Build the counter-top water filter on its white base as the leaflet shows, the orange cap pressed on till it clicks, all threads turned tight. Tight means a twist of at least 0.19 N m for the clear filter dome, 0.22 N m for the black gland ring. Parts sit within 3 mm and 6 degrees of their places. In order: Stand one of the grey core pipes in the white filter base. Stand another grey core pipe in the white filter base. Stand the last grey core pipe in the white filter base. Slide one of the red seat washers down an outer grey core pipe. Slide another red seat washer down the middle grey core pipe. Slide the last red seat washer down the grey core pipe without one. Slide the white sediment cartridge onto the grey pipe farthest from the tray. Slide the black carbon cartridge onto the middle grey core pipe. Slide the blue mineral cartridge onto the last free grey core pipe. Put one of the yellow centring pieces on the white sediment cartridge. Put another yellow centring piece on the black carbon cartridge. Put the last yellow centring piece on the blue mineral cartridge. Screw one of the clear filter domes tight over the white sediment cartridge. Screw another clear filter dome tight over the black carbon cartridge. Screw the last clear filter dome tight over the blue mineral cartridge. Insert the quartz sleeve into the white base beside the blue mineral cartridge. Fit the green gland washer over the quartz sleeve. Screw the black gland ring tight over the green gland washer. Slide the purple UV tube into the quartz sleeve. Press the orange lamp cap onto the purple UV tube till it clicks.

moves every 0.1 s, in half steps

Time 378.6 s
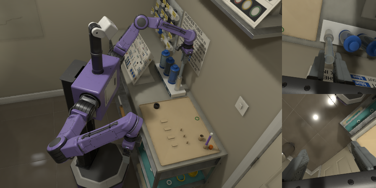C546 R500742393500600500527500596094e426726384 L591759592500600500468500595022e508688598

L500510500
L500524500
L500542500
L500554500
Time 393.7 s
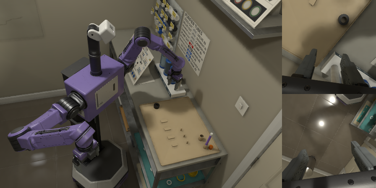C546 R454742379500600500558500581094e381726395 L572787555500600500432500574053e510678538

B500500527
L502500504 B500500545
R505498505 B500500558
B500500563
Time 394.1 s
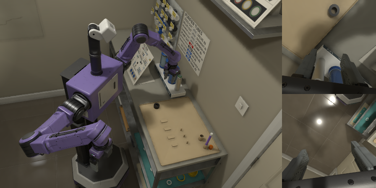C546 R470742382500600500549500587094e396726390 L567787570500600500425500566053e507678546

R503498503 B500500562
R500500500 B500500553
B500500538
R497500497 B500500519
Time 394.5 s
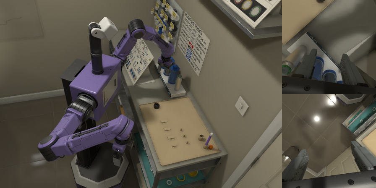C546 R492742390500600500534500594094e416725385 L556787591500600500415500552053e502678557

R497500497
R495500496 L500500496
hold
hold
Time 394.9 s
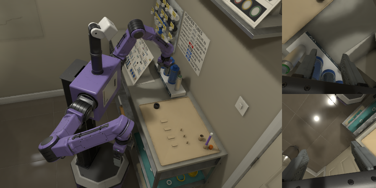C546 R492742389500600500533500594094e417725385 L556787591500600500415500552053e501678557

hold
L498516484500494500500
L493534465500488500500
L489558437500482500500
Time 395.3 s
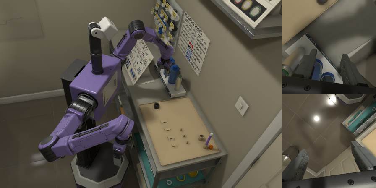C546 R491742390500600500533500594094e417726385 L556789588500600500413500550053e502679556

L485574420500476500506
L483590404500470500500
L480598395500466500500
L479602392500466500500
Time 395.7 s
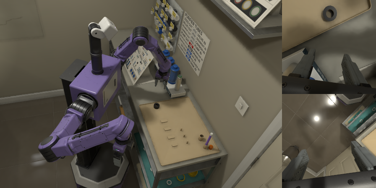C546 R491742389500600500534500594094e417726385 L553807569500600501405499531059e508683548

L479602392498466499500
L481596404498470499500
L484586418498474499500
L489570443498482499500
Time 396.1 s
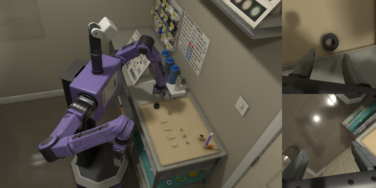C546 R492742389500600500533500594094e417726385 L550823554499600500401499515059e515692540

L494554467499490497500
L497532486
L500514496
hold
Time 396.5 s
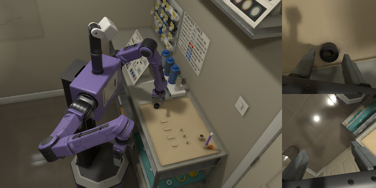C546 R492742389500600500533500594094e417726385 L549830550500600500401500510059e520697539

hold
L500516500
L500530500
L500540500
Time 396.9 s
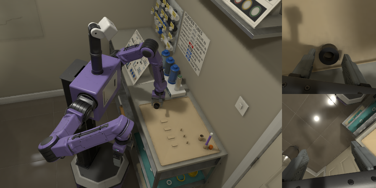C546 R491742389500600500533500594094e417726385 L549833550500600500401500511059e522698540

L500536500
L500522500
hold
hold
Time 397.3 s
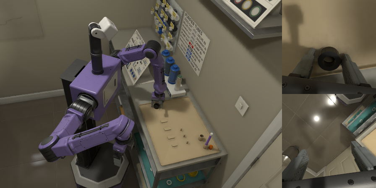C546 R492742389500600500533500594094e417726385 L549837550500600500401500511059e526702542

L500500500500500500460
L500500500500500500460
L500500500500500500460
L500500500500500500490
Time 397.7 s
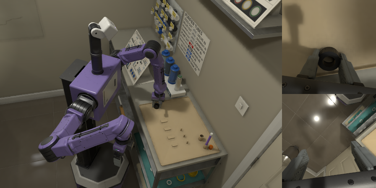C546 R492742389500600500533500594094e417726385 L549837550500600500401500511043e526702542

L500500500500500500490
L499500502500500500490
hold
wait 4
L508478507500490500500e483490484
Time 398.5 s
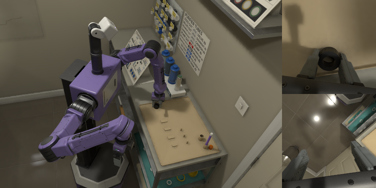C546 R492742389500600500533500594094e417726385 L549837550500600500401500511043e526702542

L517456516500480500500
L534430533500460500500
L546416551500440500500e460464492
L561402566500422500500e467462512
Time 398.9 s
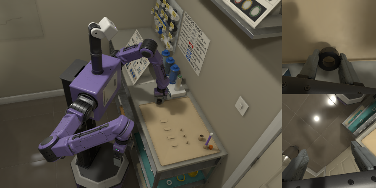C546 R491742389500600500533500594094e417725385 L554826555501600500401501488043e519696539

L568396576500412500500e475466520
L572394582500408500500e482472523
L573392582500408500500e489482517
L572394582502408501500e497492514
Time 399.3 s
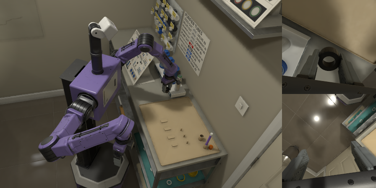C546 R492742389500600500533500594094e417725385 L567807569501600499422500437043e515690543

L573396580502408501500e508502512
L573406580502408501500e519508516
L570418576500412500500e530514521
L563444569500422500500e536524517
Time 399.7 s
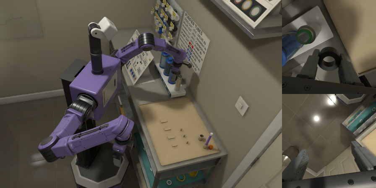C546 R491742389500600500534500594094e417726385 L579789583500600500469500405043e518691546

L553470556500436500500e538528518
L534500538502456501500
L521520524503474499500
L509520510501488498500
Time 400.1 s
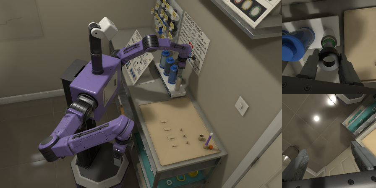C546 R492742389500600500533500594094e417726385 L587786591499600500500500400043e524696549

L503512503
hold
hold
hold
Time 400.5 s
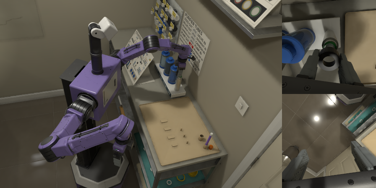C546 R491742389500600500533500594094e417726385 L587789592500600500503500400043e525697549

hold
L504500500
L509500499
L513502501
L513502501
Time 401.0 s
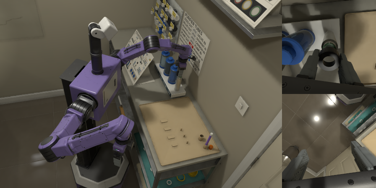C546 R491742389500600500533500594094e417726385 L589789592500600500503500400043e525697550

L513504501
L511504500
L506504500
L502506501
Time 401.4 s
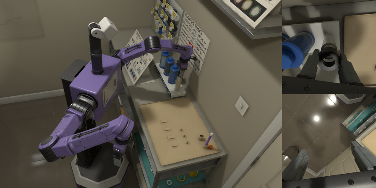C546 R492742389500600500533500594094e417726385 L591789592500600500503500400043e527698551

L500506500
L500506500
L500508500
L500510500
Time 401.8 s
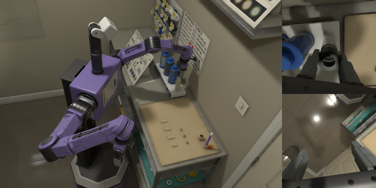C546 R492742389500600500533500594094e417726385 L591790592500600500503500400043e527699551

L500510500
L500510500
L500510500
L500512500
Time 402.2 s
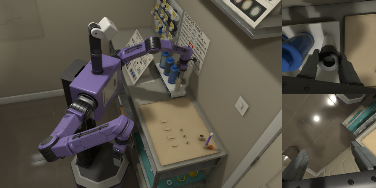C546 R491742389500600500533500594094e417725385 L591792592500600501503501400043e528699551

L500500500
hold
hold
hold
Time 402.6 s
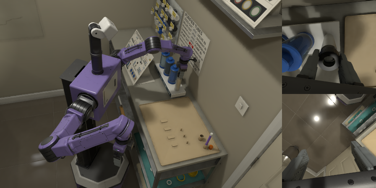C546 R492742389500600500533500594094e417726385 L591792592500600500503500400043e528699551

hold
hold
hold
L499494502
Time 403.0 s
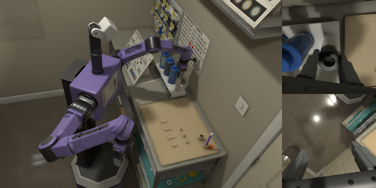C546 R492742389500600500533500594094e417726385 L591792592500600500503500400043e528699551

L497490501
L497488501
L498490499
L500496500
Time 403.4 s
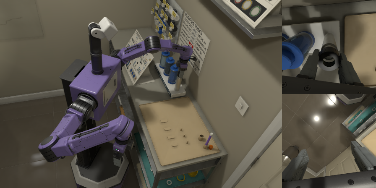C546 R491742389500600500533500594094e417726385 L590790592500600500503500400043e527698551

L500502500
L500508500
L500512500
L500512500
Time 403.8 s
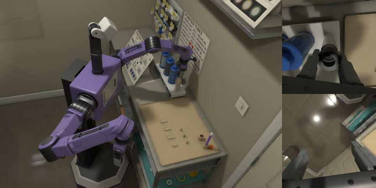C546 R492742389500600500533500594094e417726385 L590791592500600500503500400043e527699551

L500510500
L500510500
L500510500
hold
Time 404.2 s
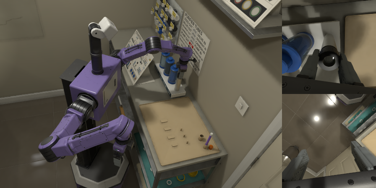C546 R492742389500600500533500594094e417726385 L591793592500600500503500400043e528699551

L500500500
hold
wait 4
L497500501500532500500
L497500501500566500500
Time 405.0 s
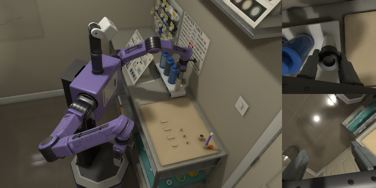C546 R492742389500600500533500594094e417726385 L591793592500600500498500400043e528699551

L497500501500602500500
L498500499500622500500
L498500499500634500500
L498500499500638500500e493484534
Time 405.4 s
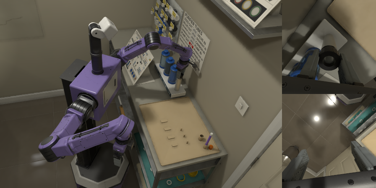C546 R492742389500600500533500594094e417726385 L591793592500600500426500433043e527696557

L498500499500638500500
L498500499500638500500
L498500499500638500500
L498500499500638500500
